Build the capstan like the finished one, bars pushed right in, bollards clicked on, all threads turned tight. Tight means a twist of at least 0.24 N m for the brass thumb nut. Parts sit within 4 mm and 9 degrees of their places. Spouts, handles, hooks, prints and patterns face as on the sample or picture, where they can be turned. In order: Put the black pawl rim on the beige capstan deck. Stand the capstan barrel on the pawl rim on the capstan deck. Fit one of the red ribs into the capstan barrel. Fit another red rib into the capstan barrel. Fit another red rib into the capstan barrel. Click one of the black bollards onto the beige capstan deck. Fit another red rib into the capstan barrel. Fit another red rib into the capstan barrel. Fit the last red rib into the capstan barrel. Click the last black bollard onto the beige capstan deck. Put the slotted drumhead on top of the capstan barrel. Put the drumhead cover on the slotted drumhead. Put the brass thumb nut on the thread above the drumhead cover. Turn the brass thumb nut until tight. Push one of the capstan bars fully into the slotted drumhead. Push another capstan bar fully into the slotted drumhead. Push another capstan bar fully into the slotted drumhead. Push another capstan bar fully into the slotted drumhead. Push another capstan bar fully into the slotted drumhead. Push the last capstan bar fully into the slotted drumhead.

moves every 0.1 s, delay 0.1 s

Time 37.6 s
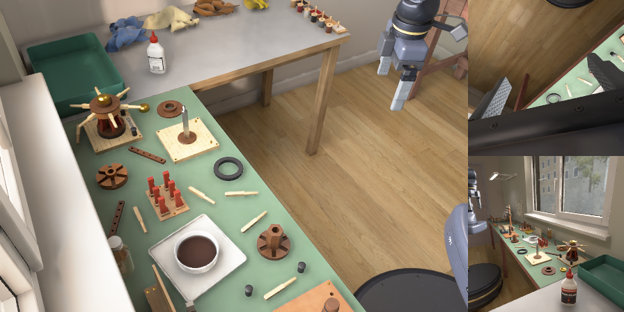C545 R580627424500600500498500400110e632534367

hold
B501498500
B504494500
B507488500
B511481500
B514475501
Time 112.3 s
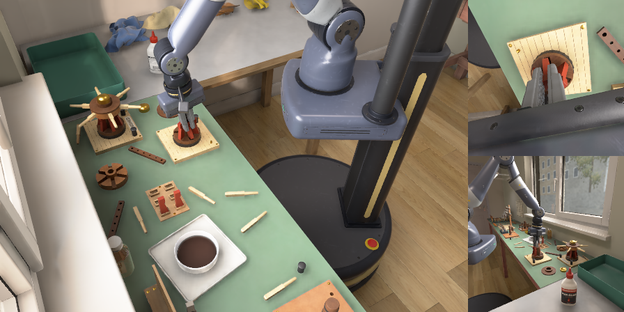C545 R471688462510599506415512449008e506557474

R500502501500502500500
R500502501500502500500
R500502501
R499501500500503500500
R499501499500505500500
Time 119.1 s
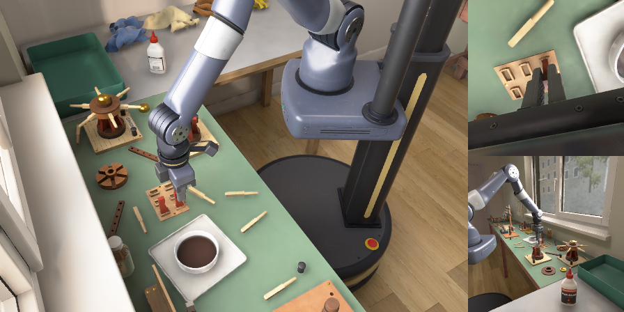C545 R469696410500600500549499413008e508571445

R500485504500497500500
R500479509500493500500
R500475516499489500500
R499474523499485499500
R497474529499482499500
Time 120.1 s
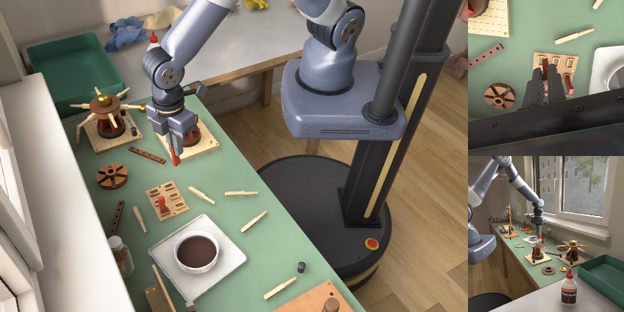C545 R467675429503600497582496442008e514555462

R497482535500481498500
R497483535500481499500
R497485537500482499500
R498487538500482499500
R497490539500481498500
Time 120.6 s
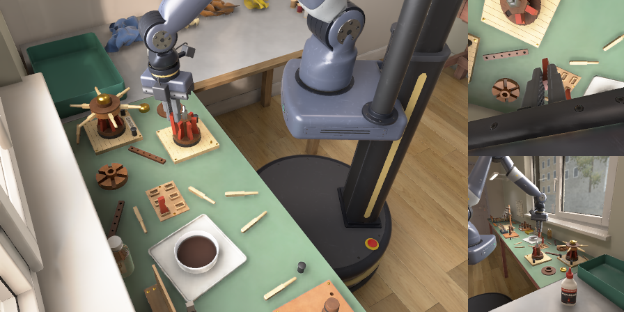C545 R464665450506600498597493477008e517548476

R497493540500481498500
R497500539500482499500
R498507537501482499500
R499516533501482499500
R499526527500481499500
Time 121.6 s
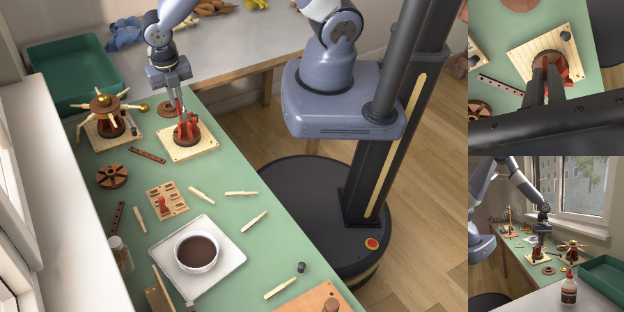C545 R462682478511599505590488542008e504556483

R504513494
R503506496
R502502498
hold
hold
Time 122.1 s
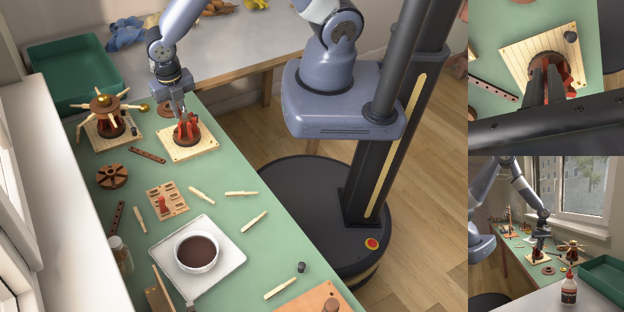C545 R463688476511599505588488546008e502558482

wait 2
R501501500501501501500
R501502500
R501502500500500500500
R500501500499497500500
R499500499499495500500
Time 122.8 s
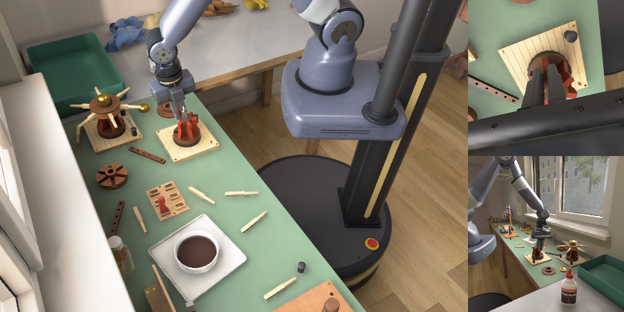C545 R463689475510599506588488546008e501559481

R498500499499494500500
R499500500499494500500
R501501501498496504500
R503501502496500507500
R504501502496503507500
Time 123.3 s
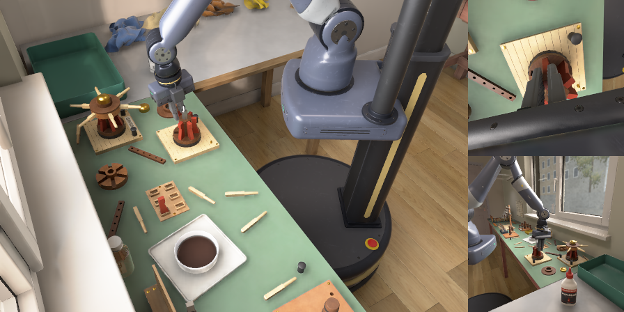C545 R463689475508600505584491554008e502559481

R504502503497506506500
R503503502499505504500
R502502501500503501500
hold
R501500501500501500500
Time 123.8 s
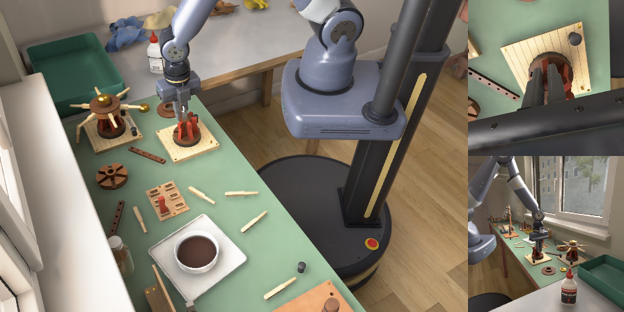C545 R464690476499600500588500548008e503557483

hold
hold
hold
R501500500500500500510
hold
hold
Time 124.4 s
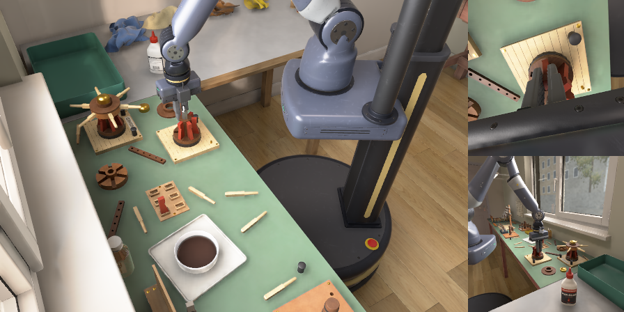C545 R464690476499600500588501547016e503557483

R500500501
R500499501
R500494501
R501488500
R501478500500502500500
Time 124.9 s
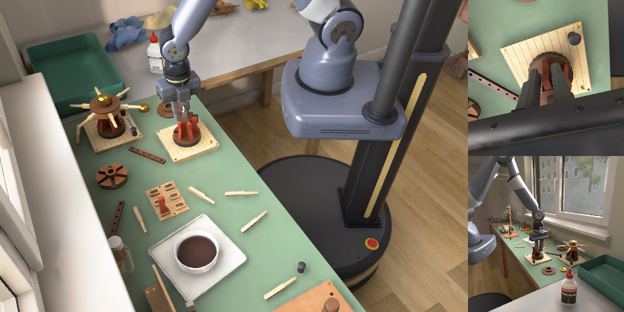C545 R464689476499600500588500547018e505555483

R501468500500505500500
R500460499500510500500
R500457497500515500500
R500456492500518500500
R500456488500518500500
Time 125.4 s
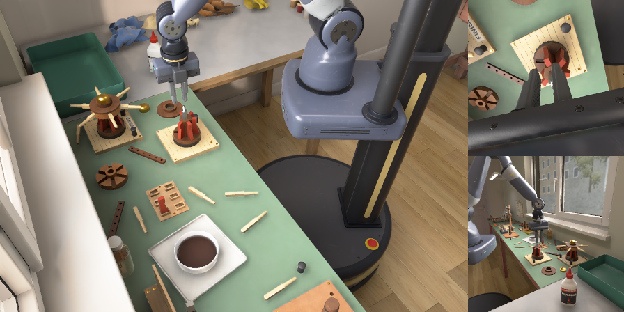C545 R464672475499600500594501534018e516547485

R499459482500518500500
R499465475500518499500
R498472467499518499500
R497480461499519500500
R497491458500518500500
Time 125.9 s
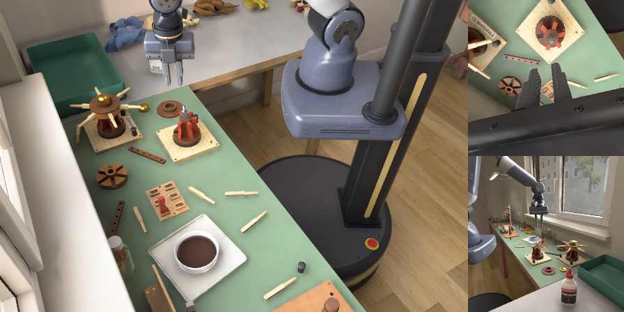C545 R463651461500600500600500496018e528541481

R497500457500518500500
R497507456499518500500
R498512457499518500500
R498517459499518500500
R497520461499519500500
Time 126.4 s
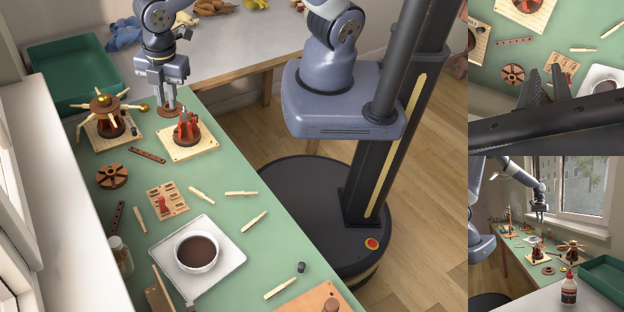C545 R462653437500600500593500463018e522547469

R497523462500519500500
R498525463500518500500
R498528465499518500500
R498530468499518501500
R498532471499518501500
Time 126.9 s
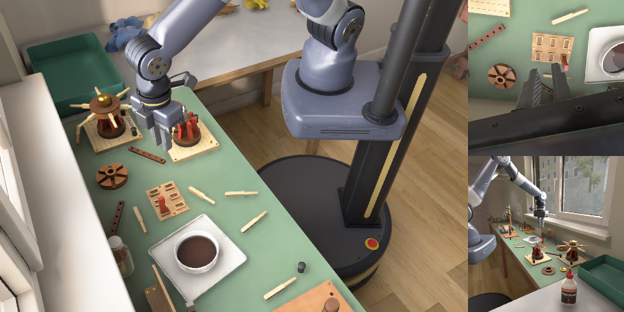C545 R461667417501600500575500434018e514558456

R498533473499518500500
R498532480499516500500
R500528486499513500500
R500520493500509500500
R500512498500505501500
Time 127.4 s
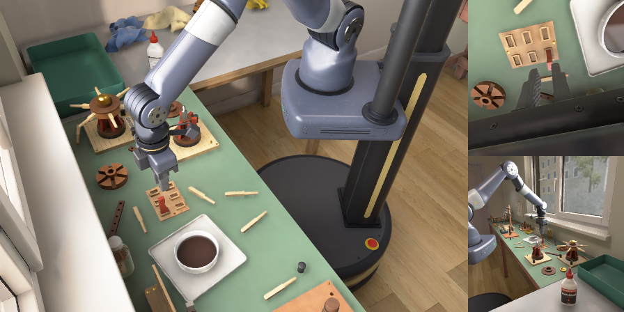C545 R460683406501600500554499416018e508569447

R501505500
R501501501499501500500
hold
R500498501500500500500
R501498500
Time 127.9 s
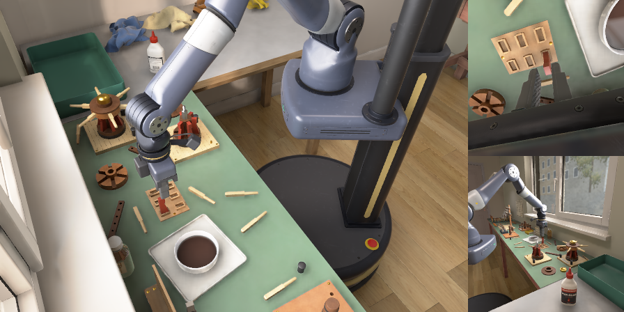C545 R460687405500600499550499413018e507571446

R501500500
R501505500
R501510501
R501515501
R501519501
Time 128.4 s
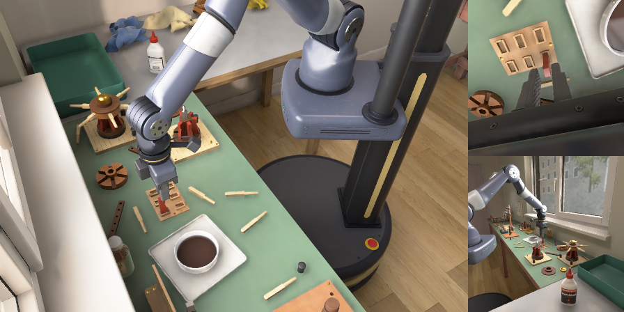C545 R460690405500600500550500413018e506573445

R500515500
R500510500
hold
hold
R501499501
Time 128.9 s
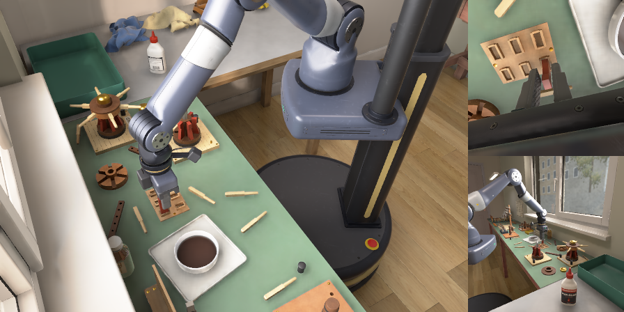C545 R460696404500600500550500413018e505577443

hold
R501499501500500500482
hold
hold
hold
hold
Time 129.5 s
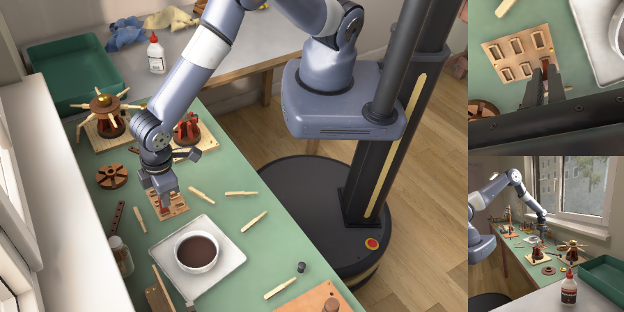C545 R460696405500600500550500413008e505577443

R501494500
R501488501
R500485503499496500500
R500486506499490500500
R500488510500485500500
R500490514500483499500
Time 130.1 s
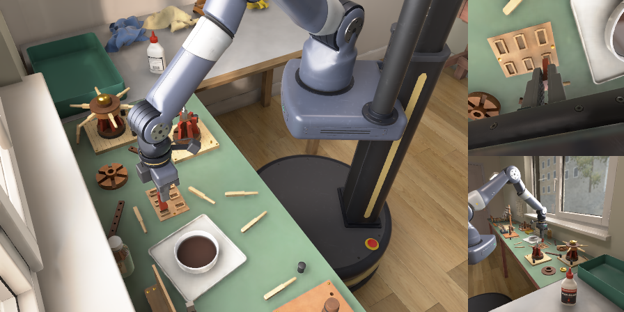C545 R460690406500600499558499419008e506572446

R499493516499482499500
R499494516499481500500
R500494517500481500500
R499494517500481499500
R499495517500482499500
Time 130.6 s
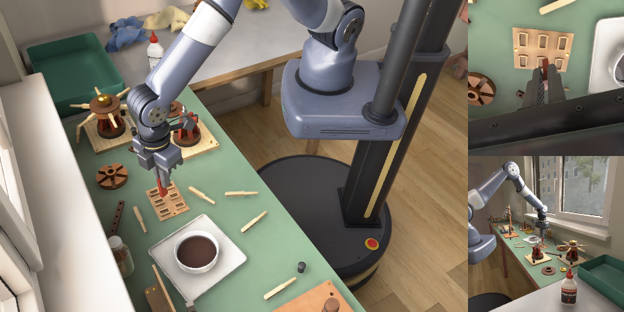C545 R459687414502600499583498444008e506568451

R499496518500481499500
R500496517499481499500
R500496517499482499500
R499496517500482500500
R500497517500481499500
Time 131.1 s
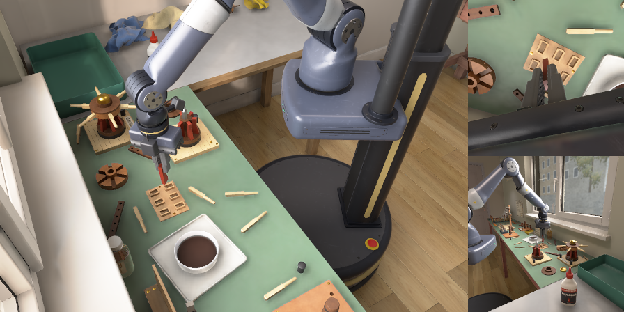C545 R458685423504600498597496476008e505565457

R500497518500481499500
R500496518500481499500
R500496518500481500500
R500497518500481500500
R499498518500482499500
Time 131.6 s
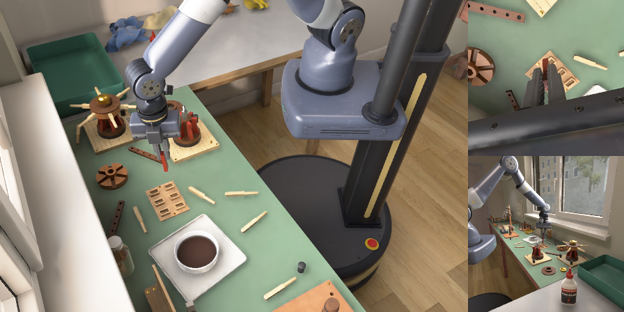C545 R458684432505600500600495508008e505563460

R499498518501482499500
R500497518501481499500
R500497518500481499500
R500497518500481499500
R500498518501481500500
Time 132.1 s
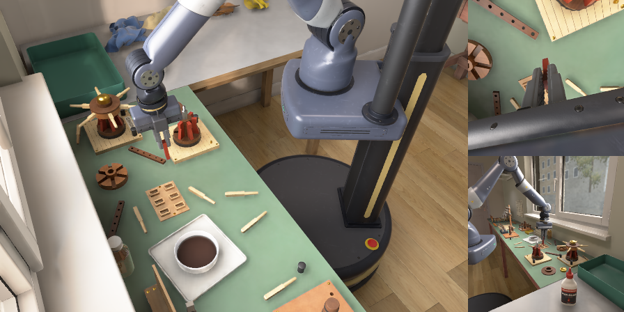C545 R457683441507600503591493542008e504562465

R500498518501482500500
R500498518500481499500
R500498518500481499500
R500499519501482500500
R500499518501482500500
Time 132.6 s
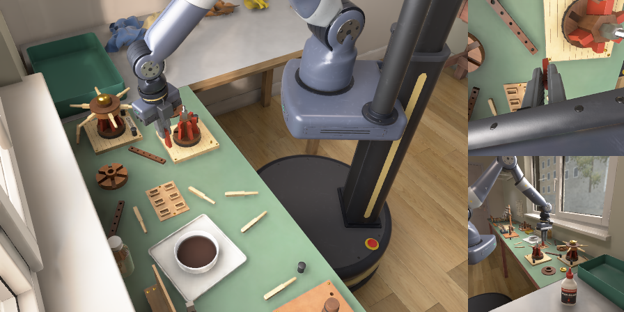C545 R457682451506600506567491573008e504560470

R500499518501481500500
R501499518501481500500
R501500518501481499500
R501500517501482499500
R501501518501482500500
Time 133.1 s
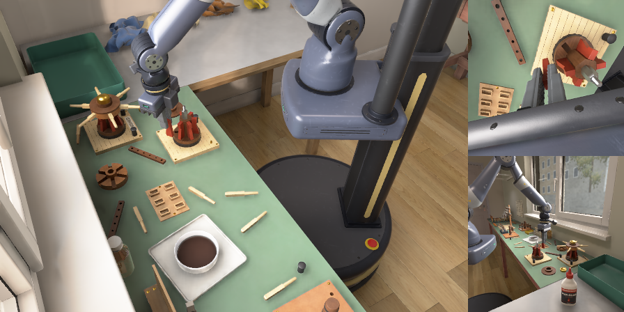C545 R456682461504599510538489592008e504558473

R502501517501481500500
R503503516501482500500
R506506512501486500500
R508508507500490500500
R508508503500495500500
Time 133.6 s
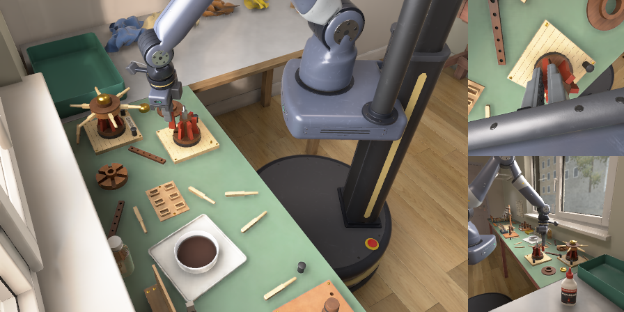C545 R458684468501599512508488599008e504558476

R507508501
R505505500
hold
hold
R500499500500499500500
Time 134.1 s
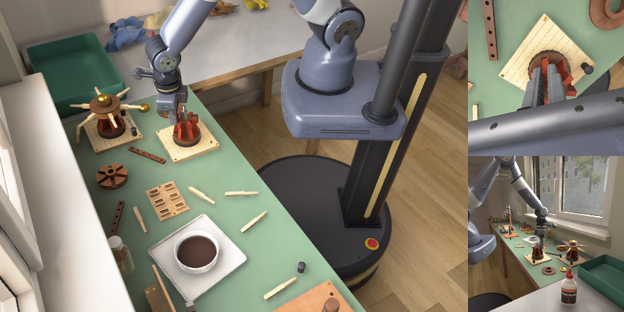C545 R460687469501599512505488599008e504558475

R499499501499498500500
R501500501
R502501501
R502502500
R501502500
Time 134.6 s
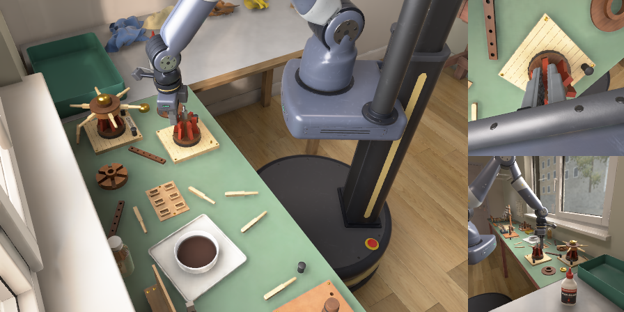C545 R460688469500599511503489599008e503558476

R501501499500498500500
R501500499500495499500
R501500498500493499500
R501500499499494499500
R501500501496497500500
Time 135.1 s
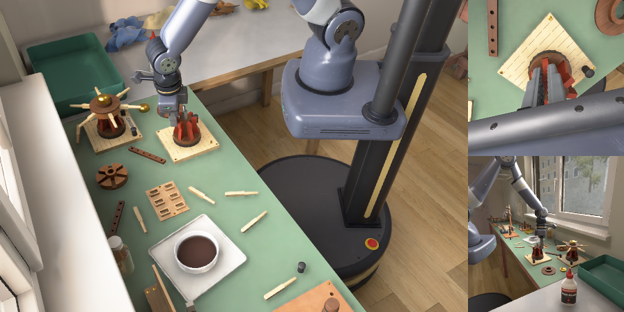C545 R460688468500599511496489599008e503559475

R501501503493500500500
R501502505492503500500
R500503505493506500500
R500502504496505500500
R501502502499503500500
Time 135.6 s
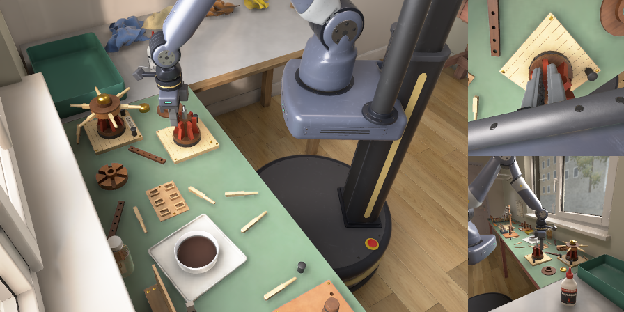C545 R460690470501600499500500600008e502559480

R501501501
hold
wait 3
R500500501500500501525
hold
hold
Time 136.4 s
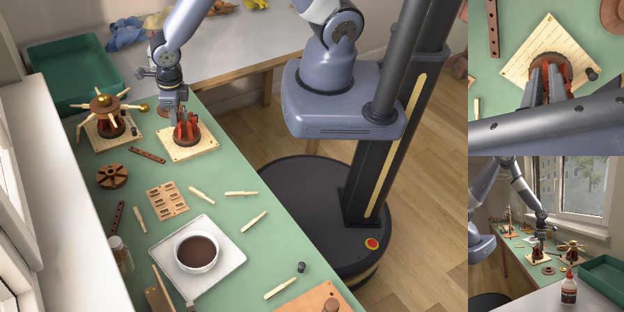C545 R460690470500600500501500600020e502559480

R501499500
hold
hold
R501497501
R501492501
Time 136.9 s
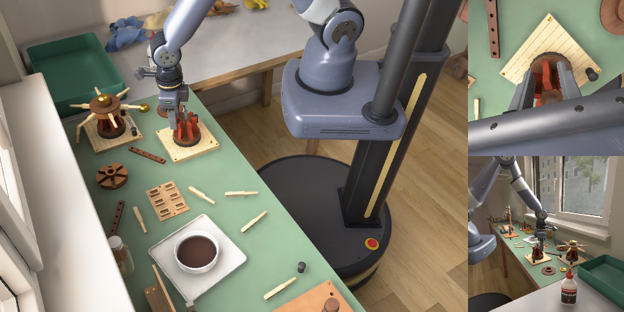C545 R460690470500600500501500600033e502559480

R501482501
R501471500
R504462497
R508456491500498499500
R514457482500497499500
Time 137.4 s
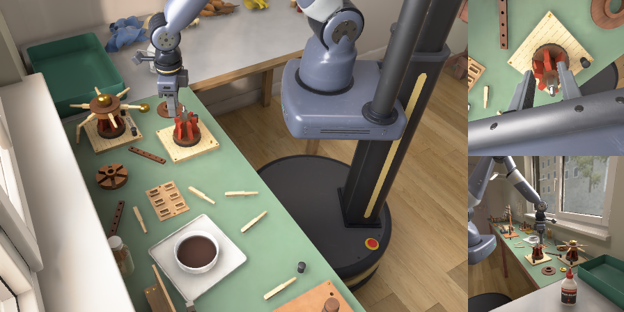C545 R462674468500600500500500600033e513549481

R521463472500497500500
R527472466500498500500
R529481462500498500500
R530490460500497500500
R531495459
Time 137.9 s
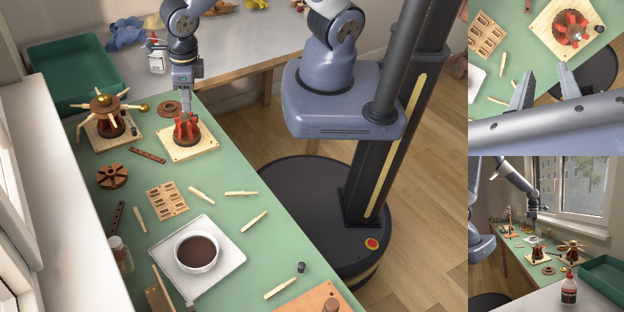C545 R476660450500600500495500600033e529542476

R532499458499498499500
R532503458499497499500
R531506459499497500500
R531508459499498500500
R531510459500498500500
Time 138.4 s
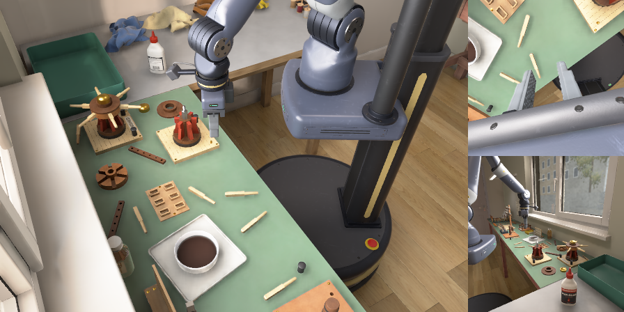C545 R493662427500600500491500600033e535542467

R531512459500497500500
R530513460499497500500
R530513460499497499500
R530515460
R530516460499498500500
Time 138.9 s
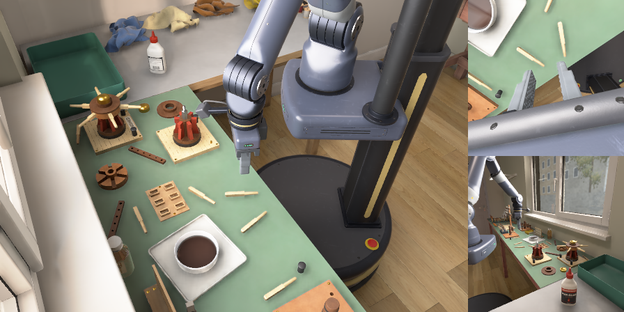C545 R508668407500600500486500599033e538545456

R530517461499497500500
R529518462499497500500
R529520462499498500500
R528521463500498500500
R528522463500497500500
